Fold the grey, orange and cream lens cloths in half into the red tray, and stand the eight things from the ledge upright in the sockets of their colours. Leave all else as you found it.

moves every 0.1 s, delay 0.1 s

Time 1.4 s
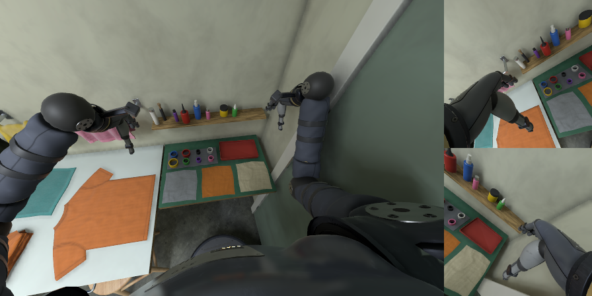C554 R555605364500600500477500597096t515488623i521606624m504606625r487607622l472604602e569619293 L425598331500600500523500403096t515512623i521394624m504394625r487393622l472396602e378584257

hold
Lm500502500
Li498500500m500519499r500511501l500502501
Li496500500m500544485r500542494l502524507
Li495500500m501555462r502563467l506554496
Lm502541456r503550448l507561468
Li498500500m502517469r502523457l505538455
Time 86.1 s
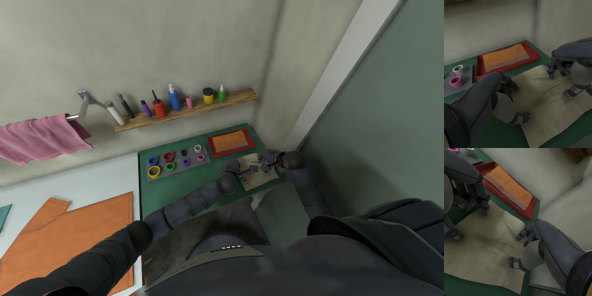C554 R552661339499600499469500595023t515519624i516570625m507544572r490540564l479539557e585628243 L524661331546588512525500403038t516491624i515420626m506456574r490460566l479461560e439625260

Rt501517495i501487496m500500497r500500497 Lt499500500i500505500
Rt500511498m500500497r500500497l500500498 Li500505500
R500501500t500509498i500492498m500500497r500501497l500500498 L500504499i500506500
Rt501511497i501490497m500500497l500500498
R501503500t501512496i502488496m500500497r500501497l500501498 Li500507499
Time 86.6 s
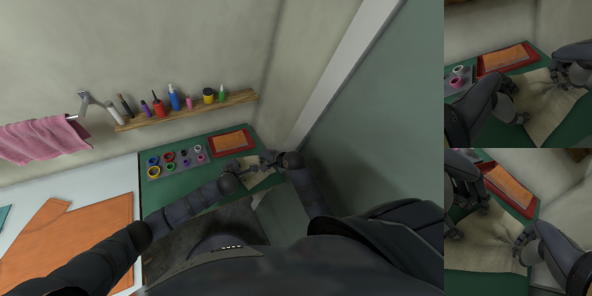C554 R552661339499600499469500595000t516539621i517555621m507544567r490540560l479539554e585628243 L524661331546588513525501403038t516492624i515422626m506456574r490460566l479461560e439625259

Rt501513496i502487496m500500497 Li500507499
Rt501514495i502486495m500501498r500501498l500501499 Li500507499
Rt501515495i502485494m500501498l500501499 L500505500i500505500
Rt502516494i503484493r500501499
Rr500501499l500501499 Li500505500
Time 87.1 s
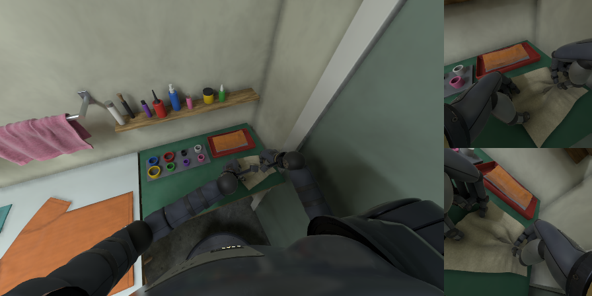C554 R552661339498600500469500595000t516539622i517554623m507545563r490542556l478541551e585628243 L524661331546588512525501403034t516492624i515429626m506456574r490460566l479461560e439625260

Li500505500
Li500506500
Li500507500
L501505499i500508499
R501503500 Li500509499
L501505498i501510499
hold
Li501510499
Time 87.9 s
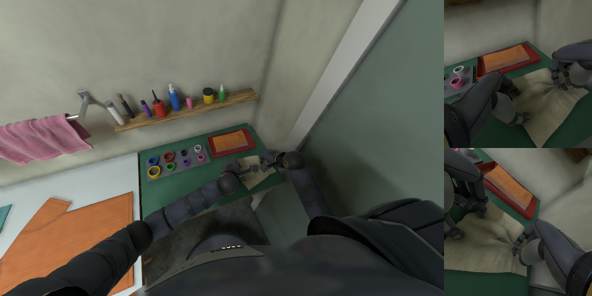C554 R552661339498600500469500595000t516539622i517554623m507545562r490543556l478542550e585628243 L524660331546588513525501403031t515491624i515435627m506456574r490460566l479461560e439625259

L500504498i501509499
Li500507499
Li501508499
R500504500 L501504499i501507499
Li501505499
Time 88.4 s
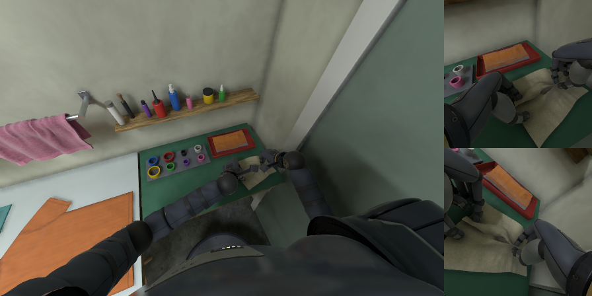C554 R552661339498600500469500595000t516539622i517554623m507545562r490543556l478542550e585628243 L524661330546588512525500403023t516490624i516446626m506456574r490460566l479461560e439625259

R500503500 Li500504499
R501503500 Li500503499
L500504500
Li500502500
hold
hold
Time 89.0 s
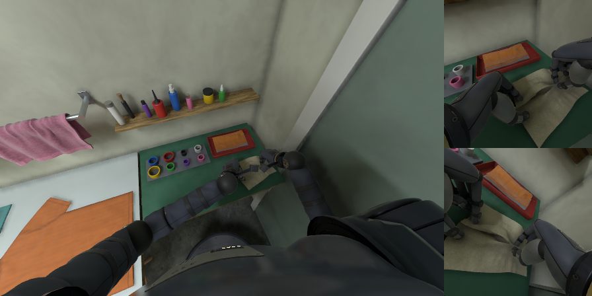C554 R552661339498600500469500595000t516539622i517554623m507545562r490543556l478542550e585628243 L524661331546588512525500403021t516490624i517452624m506456574r490460566l479461560e439625259

R500504500 Lt499491500r500500499
L501504500t500481498i502509496m500500498r500500497l500500498
Lt501472495i504518491m500500497
Lt501471494i504519490m500500497r500500497l501500497
Lt500480495m500500497r500500497
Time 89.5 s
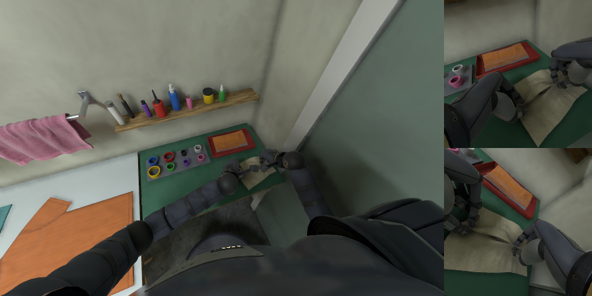C554 R552661340498600500469500595000t516539622i517554623m507545562r490543556l478542550e585628243 L525661330546588512525500403002t517476623i519461621m506456572r490460564l479461558e439625260

L500504501t500480495m500500497l501499497
Lt500477494i503514492m500500497r500500497
Lt500477493m500500497l500500498
Lt500476493i503515491m500500497r500499497l500500498
Lm500500497l500500498
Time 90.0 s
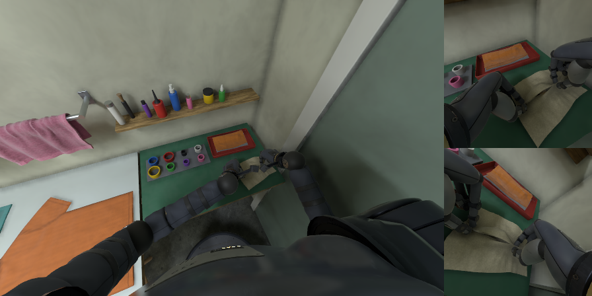C554 R552661340498600500469500595000t516539622i517554623m507545562r490543556l478542550e585628243 L525661331546588512525500403001t517475624i519461621m506456567r490460560l479460554e439625260

Lm500500497r500499497l500499498
L500505501t500475493r500499498l500499498
Lm500499498r500499498
L499505501r500499499l500499499
R501504501 Lr500499499
Lt501476492r500499499
hold
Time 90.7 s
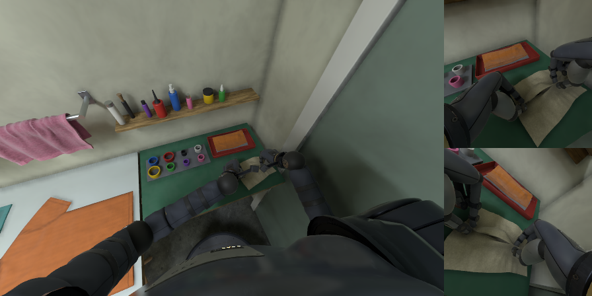C554 R552661340498600500469500595000t516539622i517554623m507545562r490543556l478542550e585628243 L525661330546588512525500403001t517473624i519459622m506455563r490458556l478458551e439625260

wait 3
Rt501512496i502488496m500500501r500500501l500500501 Lt500480494i502511494r500500501
Rt499493502i499507502m500499505r500500503 L499504502t499497499i498487503m500501504r500500503l501502502
Rt499471503i498529503m499499509r500498508l501498505 L499504502499500501500t498517501i497465506m500500506r500502508l500501504
Rt499463502i498533502m499499509r500499506l501497508 Lt498525500i497455504m500502508r500502505l500502505
Rt500460500i499540500 L499503501t498528500i499464501m500501507r500501503l500501504
R501504500t500468497i500533497m500499503r500500502 Lt499520498i499464497m500500505r500500502l500500502
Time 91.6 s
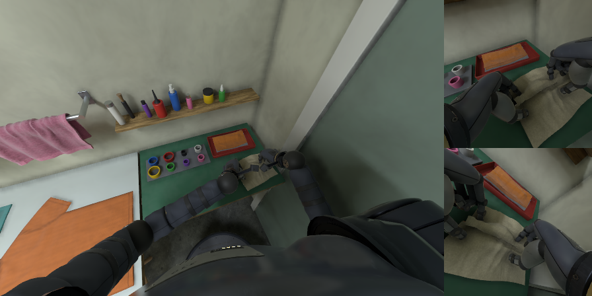C554 R552661340498600500469500595028t515517625i515576626m506544572r490541563l479539557e585628243 L525661330546588511525499403032t515490625i516430626m506457570r490459562l478460556e439625260

Rt500475496i500524496m500500502r500500502 L498504501499499500500t500505499i499472495l501500502
Rt502482497i500507499 Lt500498500i498479495r500500502
R500502499t500496500i500496501r500499502 Lt502496501i499494499r500500502l501500502
Rt500514504i500484503m500500499r500499500 Lt499495501i499507502
Rt499525504i500475502m500500497r500500498l500501498 Lt499495501i500511503
